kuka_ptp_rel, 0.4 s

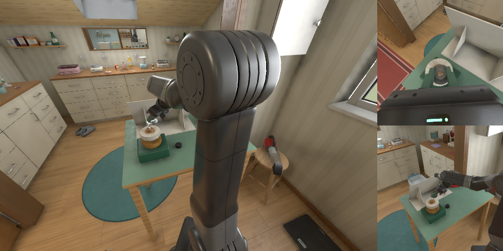R joints -46 15 86 30 46 133, 415 394 244, 14 65 -75, 98 -21 0, 29. Torso joints 394. Base. Camera -86 30 613, 78 26 -57, 32 -95 0

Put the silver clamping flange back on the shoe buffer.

PTP_REL {A1 -1.62, A2 2.54, A3 -1.21, A4 0.92, A5 -1.15, A6 -0.94}
GRIP(0.9)
